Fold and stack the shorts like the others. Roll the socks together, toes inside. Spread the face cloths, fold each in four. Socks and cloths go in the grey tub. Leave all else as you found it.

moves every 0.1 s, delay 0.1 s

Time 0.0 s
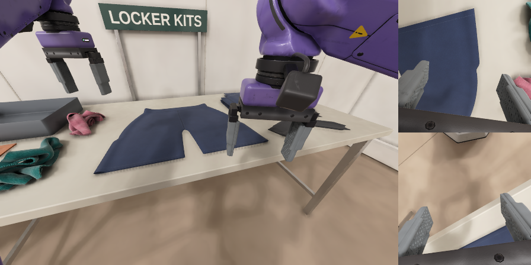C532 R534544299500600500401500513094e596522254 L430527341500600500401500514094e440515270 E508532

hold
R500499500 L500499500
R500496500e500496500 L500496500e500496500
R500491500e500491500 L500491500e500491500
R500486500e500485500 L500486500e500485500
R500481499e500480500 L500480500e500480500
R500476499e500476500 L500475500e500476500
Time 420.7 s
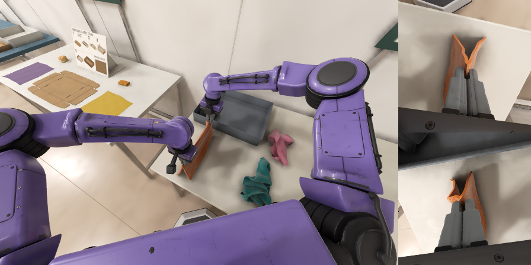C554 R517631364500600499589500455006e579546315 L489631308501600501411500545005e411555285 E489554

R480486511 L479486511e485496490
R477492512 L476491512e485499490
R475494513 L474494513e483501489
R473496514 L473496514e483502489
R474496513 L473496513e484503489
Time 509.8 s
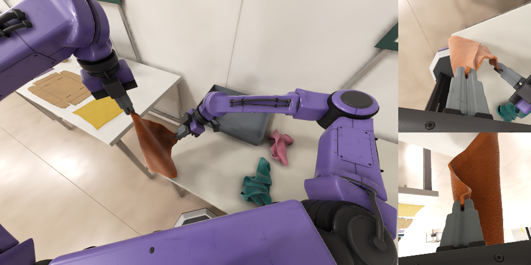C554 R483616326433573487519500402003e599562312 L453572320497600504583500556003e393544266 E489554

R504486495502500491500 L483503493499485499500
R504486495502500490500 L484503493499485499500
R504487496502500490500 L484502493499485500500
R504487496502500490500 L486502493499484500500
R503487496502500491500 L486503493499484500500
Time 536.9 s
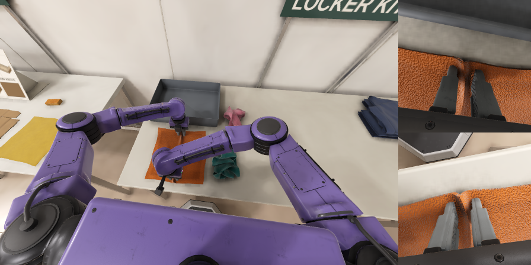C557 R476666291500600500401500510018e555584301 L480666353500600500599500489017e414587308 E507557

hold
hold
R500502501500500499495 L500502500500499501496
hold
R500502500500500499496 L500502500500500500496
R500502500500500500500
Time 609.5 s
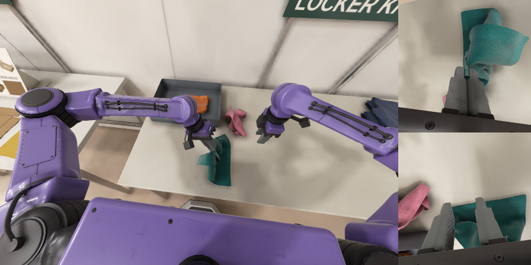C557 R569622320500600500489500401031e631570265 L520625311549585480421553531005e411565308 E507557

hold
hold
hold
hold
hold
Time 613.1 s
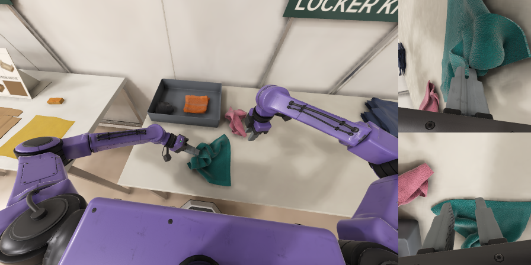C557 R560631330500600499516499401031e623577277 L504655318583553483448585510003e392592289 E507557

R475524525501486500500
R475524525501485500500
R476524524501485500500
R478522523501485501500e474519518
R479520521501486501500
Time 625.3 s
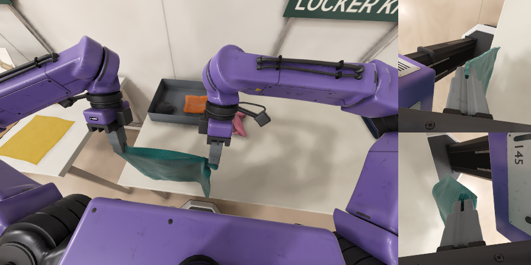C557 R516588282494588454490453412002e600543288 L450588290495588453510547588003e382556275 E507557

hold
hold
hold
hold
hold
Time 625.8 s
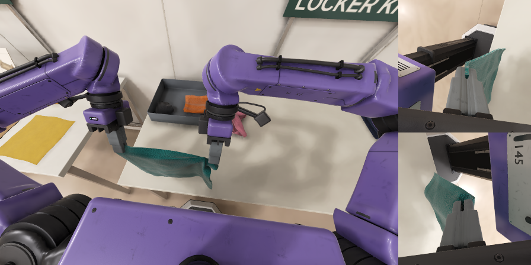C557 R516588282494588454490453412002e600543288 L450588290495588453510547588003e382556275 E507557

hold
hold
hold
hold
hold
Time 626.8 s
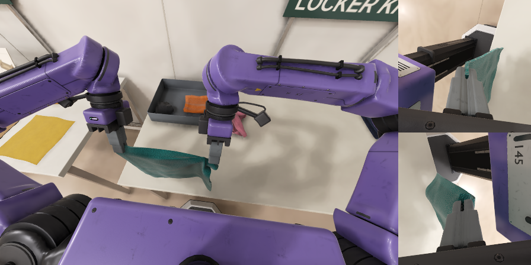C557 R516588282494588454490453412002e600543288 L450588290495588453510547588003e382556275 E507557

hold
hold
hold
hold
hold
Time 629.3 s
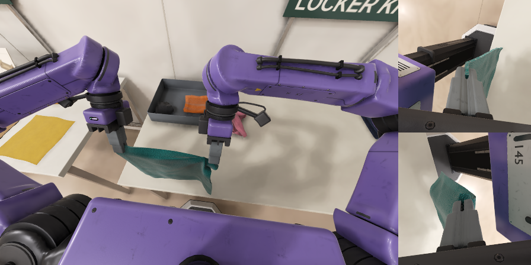C557 R516588282494588454490453412002e600543288 L450588290495588453510547588003e382556275 E507557

hold
hold
hold
hold
hold
hold
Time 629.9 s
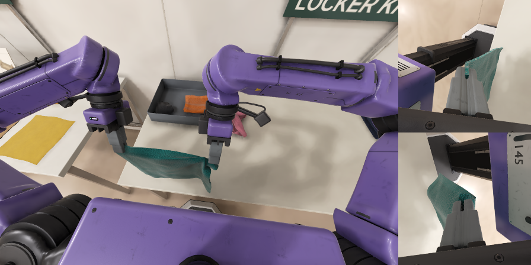C557 R516588282494588454490453412002e600543288 L450588290495588453510547588003e382556275 E507557

hold
hold
hold
hold
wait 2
R500501496498500500500 L499501496498500501500
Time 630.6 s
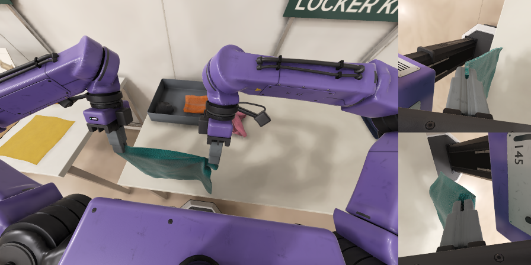C557 R516588282494588454490453412002e600543288 L450588290495588453510547588003e382556275 E507557

R500502493496500500500 L499502493496500501500
R499504490495500500500 L499504491495500501500
R499505491494500500500 L499506491494500501500
R500507495 L499508495
R500509499 L499509499
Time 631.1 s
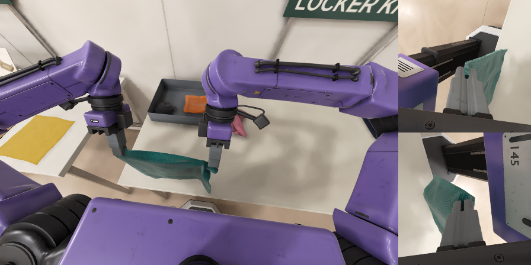C557 R515589280494586449490449415002e600544288 L450589287495586449510551585003e381557275 E507557

R501512504 L500512504
R502515508499500500500 L501514508
R502517512e501514506 L501517512e504508508
R503520515 L502520515
R503524522 L502524522
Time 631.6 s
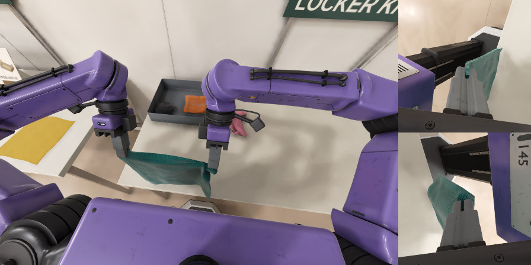C557 R516595282494585447490447416002e600548290 L450594290494585448509553584003e382560277 E507557

R504529528 L503529528
R505534536 L504534536
R505538541e494524510 L505538541
R506540544501500500500e491526511 L505539544
R506540543502500500500e491526510 L505540543502501500500
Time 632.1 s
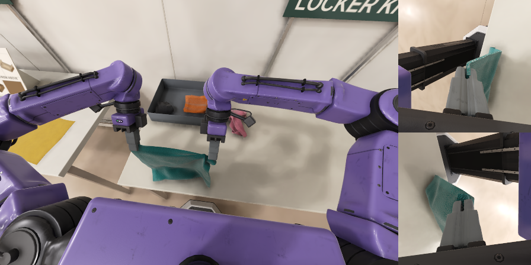C557 R517607295494585447490447416002e598557294 L452607302494585447509553584003e386563286 E507557

R506540542504500500500e492523508 L505539542504501500500
R505540540505500499500e490523508 L505539540506500499500
R505540540506500499500 L504539539507500499500
R505540539507500499500 L504540539507500499500e513521516
R506540539507500499500 L504540540507500499500
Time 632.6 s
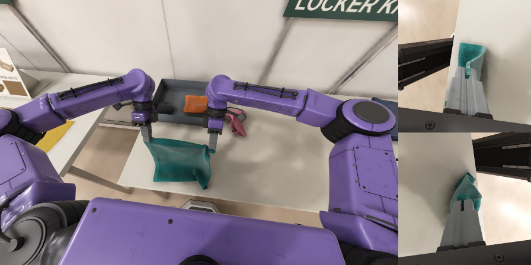C557 R519623312494587451490451414002e594566297 L454623319495587451510549587003e392570294 E507557

R506539539507500499500 L505539539507500499500
R506538538507500499500 L505538538507500499500
R505538537508500499500 L504538537508500499500e515520512
R505539538509500499500e486524504 L504539538509500499500e516523511
R505540539509500499500 L504540539510500499500e517523511
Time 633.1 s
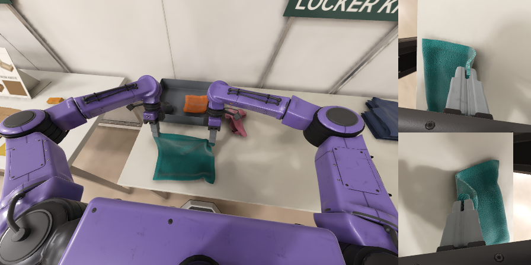C557 R521639327495591459490459409002e588574299 L456639334496591459510542590003e399578300 E507557

R505542540509500499500 L504541540510501499500e518524510
R505542539510500499500 L504541540510501499500
R505539537510500499500 L504539537510500499500
R505535534510500499500 L504536534510500499500
R504529528510500499500 L503529528510500499500
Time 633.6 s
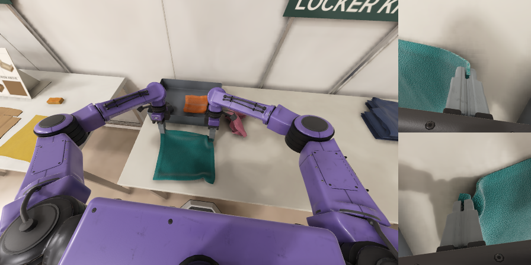C557 R522657344496596471489471405002e580584300 L458657351497596471511530595003e407586304 E507557

R503522522509500499500 L502522522510500499500
R502514513507500499500 L502513514
hold
hold
R501500501
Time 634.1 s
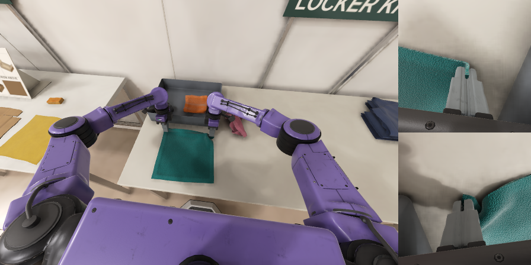C557 R523663349497598479489479403002e578586300 L458663357498598478511522597003e409589305 E507557

hold
hold
R501500502502500499500 L499500500
R502500504503500499500
R503501507504500499500
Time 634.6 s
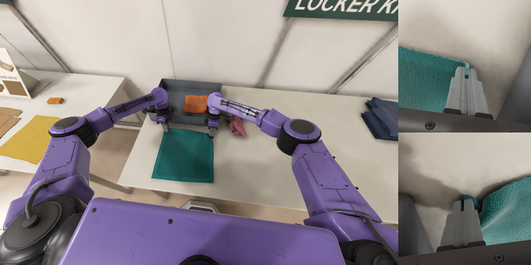C557 R523663350498598480489480403002e578586300 L458663357498598479511521597003e409589304 E507557

R503501509504500499500
R504501509504500499500 L500500501
R504501509504500499500
R504500508504500500500
R503500507504500500500e502502500
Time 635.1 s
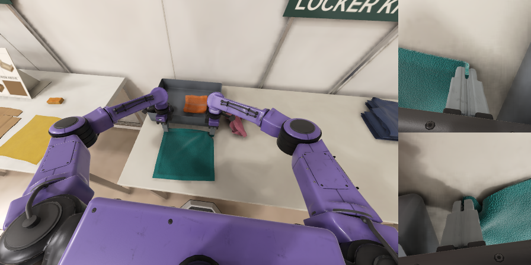C557 R524663353498599485489485402002e578586300 L458663357498598479511521597003e409589305 E507557

Re503502499
hold
hold
hold
R502500501501500499510 L499500501502500500510
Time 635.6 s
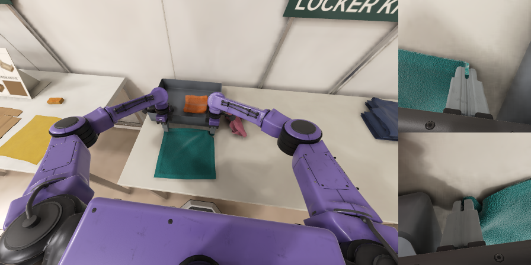C557 R524663355498599488489488401002e578586300 L458663357498598479511521597003e409589305 E507557

R502499502502500499500 L499500502503500500500
R501498503 L501499504504500500500e498503498
R500497503503500500504 L501499505504500500504
R500497503503500500500 L501499507504500500500
R500497503503500499500 L501499508505500500500
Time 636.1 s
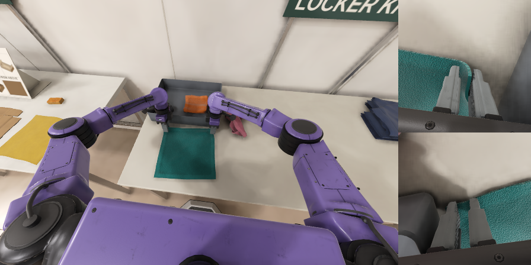C557 R525663356499600490489490401016e579586300 L458663359498598483511517598017e409590304 E507557

R501496504503500499500 L501498509506500499500
R501495504503500499504 L501497510507500499503
R500494503504500500500 L501497510507500499500
R500492502504500500505 L501495508507500499505
R500488500 L501490504507500499500
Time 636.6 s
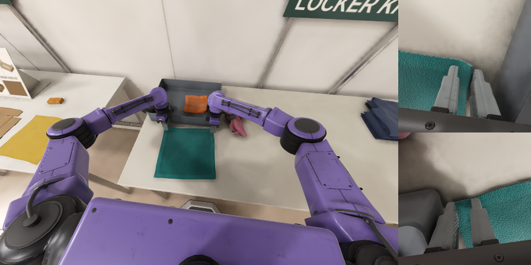C557 R525661357500600495489495401025e581584300 L459662362499600491511509599025e408589303 E507557

R500482497503500500504 L501484500506500499505
R499478493503500500500e513488499 L500479496505500500500
R499476489503501499500e515487498 L500477494504501500500
R499479486502505499500 L500479494503505500500
R499483483501509500503 L501482494501510499500
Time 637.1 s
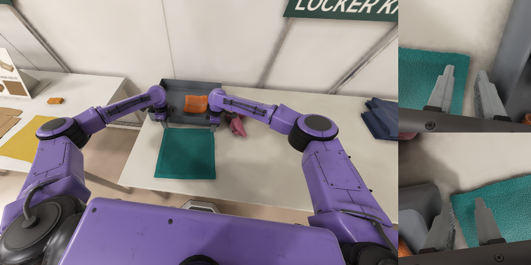C557 R525652354500600500488500401029e586579300 L459654362500600500513500599030e403586301 E507557

R499487480500513500500 L502486494500513500500
R498489476499514500500 L503488494500515500503e497499498
R499489473499515500500 L505489493500515500500e498501498
R499490469499515500500 L506490492500515500500
R500490467500516500500e517489494 L508490492500515500500
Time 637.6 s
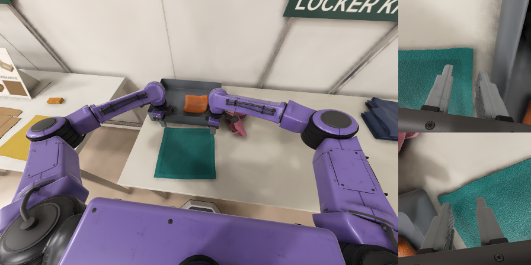C557 R524648345500600501468501405032e592573298 L460649359500600500532500595033e401585300 E507557

R499491465500515500503 L509490492500515500503
R500492464500515500500 L510491492500515500500
R500492464499515500500 L510491492500515500500
R500493464499515500500 L510493493500515500500
R500493465499515500500e511489494 L510493493500515500500
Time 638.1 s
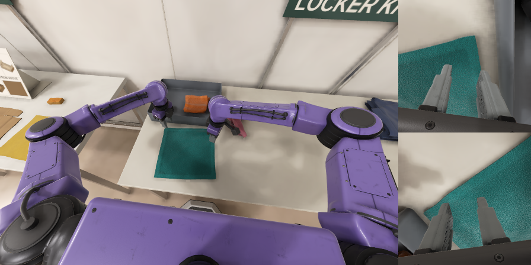C557 R524645332500600501450501413035e598567296 L464646356500600500550500587036e401584300 E507557

R500494466499515500500 L510494493500515500500
R500495468499515500504 L510495494500515500503
R500496471499515500500 L509495494500516500500
R500497474500515500500 L508496495499516500500e503502502
R500498479500516500500 L506497496500515500500e502503501
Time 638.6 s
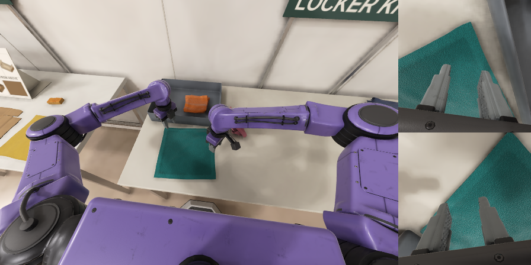C557 R524642318500600500433500426039e601563293 L468643354500600500568500574039e402584301 E507557

R499498483500515500500 L505499497500514500500e502503501
R500499489 L503500498500510500500e501503500
R500499494499505500500
hold
R500500500
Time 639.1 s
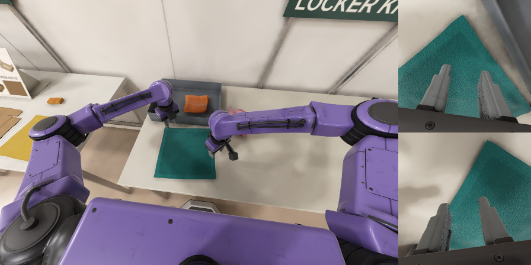C557 R524642313500600500422500438039e602560293 L469643353500600500578500562039e403585301 E507557

hold
hold
R493502497500505500500 L504501501500505500500
R485504493500509500500 L509503502500510500500
R477506489500513500500e479500510 L514505502500513500500
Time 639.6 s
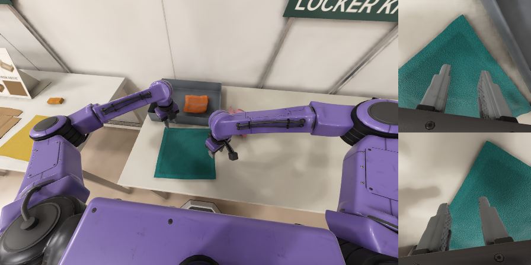C557 R523642312500600500420500439039e600560294 L470643353500600500580500560039e404585302 E507557

R473507488500514500500e476501511 L516506503500514500500
R471508486500515500500e474501511 L518507503500514500500
R469509485500515500500e470500511 L520508504500515500500
R467511484500515500500e467501511 L521510504500515500500
R466512484501515500500e465502510 L521511504500515500500
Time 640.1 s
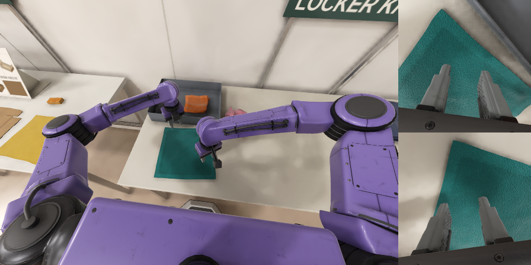C557 R512645307501600500410500457039e588560298 L477646354500600500590500543039e410587305 E507557

R466513484501515501500 L520512504501515500500
R467513484500514501500 L520512503501515500500
R468513485500514501500 L520512503501514500500
R470513485500514501500 L519512503500514500500
R473513487500515500500e469505503 L517513503500514500500
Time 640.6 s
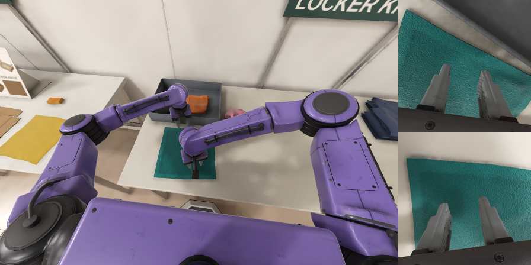C557 R497651300500600500402500479039e573561301 L486651356500600500598500521039e417590308 E507557

R477514489500515500500e474507502 L514513503500515500500
R481514491500515500500e477507501 L512513502500515499500
R486514493500514501500e484508501 L509512502500514499500
R491513495500511501500 L505513501500511500500e506511498
R495514498500508501500 L503513500501508500500
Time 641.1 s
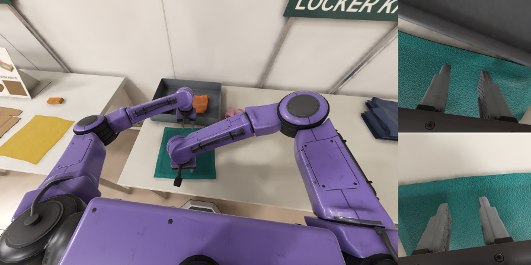C557 R490656297500600500400500498039e564564302 L490656357500600500600500502039e422594309 E507557

R498516499 L502515500501505500500
R500516500 L500516500
R500516500 L500517500
R500515500 L500516500
R500514500 L500514500
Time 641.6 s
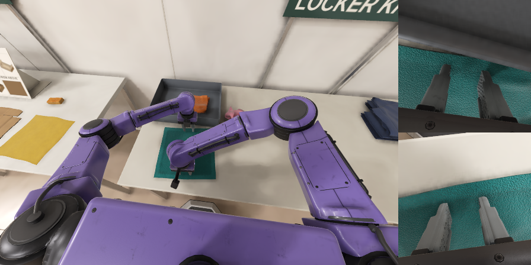C557 R489663296500600500400500503039e562567302 L491662357500600500600500496039e423597308 E507557

R500511500 L500511500
hold
hold
hold
hold
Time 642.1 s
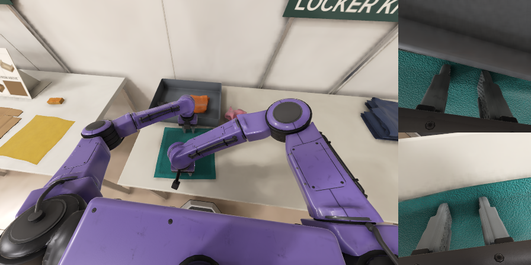C557 R489665297500600500400500503039e561569302 L491665357500600501600500496039e424598308 E507557

R500503500500500500495 L500502500499500500496
hold
hold
hold
R501503500500500500496 L500502500500500500495
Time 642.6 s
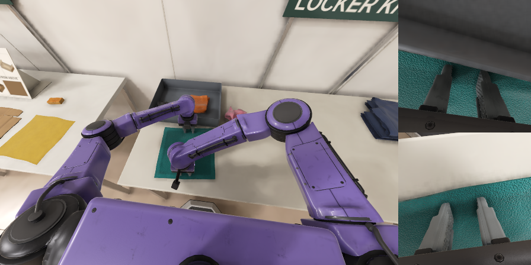C557 R489665297500600500400500503035e561568302 L491665357500600500600500496035e424598309 E507557

hold
R501503500500500500495 L500502500500500500496
hold
R501503500500500500495 L500502500500500500495
hold
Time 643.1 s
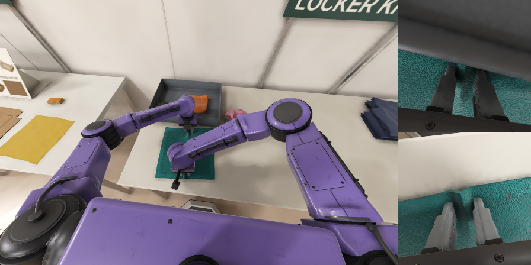C557 R489665296500600500400500503021e561568302 L491665357500600500600500496021e424598309 E507557

R500503500500500500496 L499502500500500500495
hold
R500503500500500499495 L499502500499500500496
hold
R501503501500500500496 L500502500500500500496
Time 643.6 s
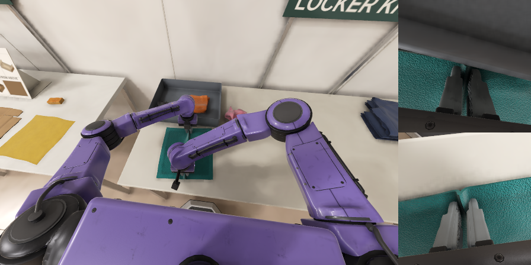C557 R489665296500600501400500503013e561568302 L491665357500600500600500496013e423598308 E507557

hold
R501503501500500500497 L500502500500500500497
hold
hold
hold
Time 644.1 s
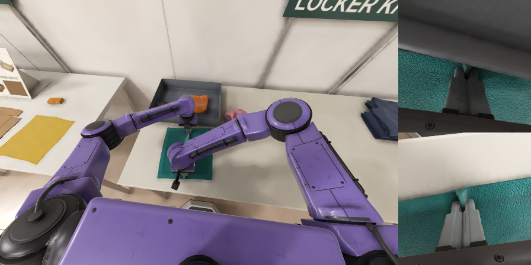C557 R489665296500600501400500503005e561568302 L491665357500600500600500496005e424598308 E507557

hold
R501503501500500500490 L500502500500500500490
hold
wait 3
R501501501 L500499500
R501498501 L500496500
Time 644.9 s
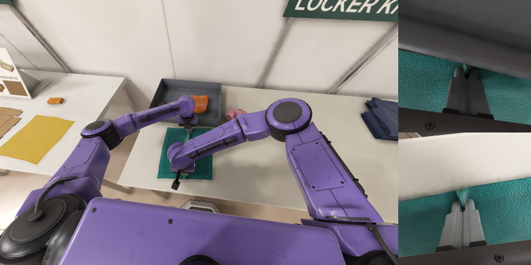C557 R489665296500600500400500503004e561568302 L491665357501600501600499496004e423598308 E507557

R501492501e503498500 L500491500e499499500
R500486500 L500486501
R500480500500501500500 L499480500500500501500
R498476499500501501500 L498476500500501502500
R492469498500501503500e506485499 L494468499500501503500
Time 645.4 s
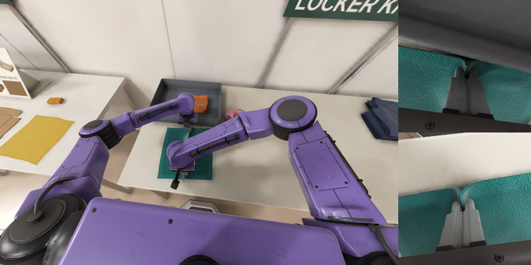C557 R489660296500600501400500503004e563565302 L491659357500600501600500496004e422596309 E507557

R485462498500502504500e503483498 L488462498500502505500e492481503
R477455497500502505500e499481497 L482455497500502506500e488478502
R472452497500503505500e494479496 L477452496500502506500e485476501
R469453495500503506500e491480495 L475453495500502506500e484474500
R468456495500503506500e489482495 L474456495500503506500e484474499
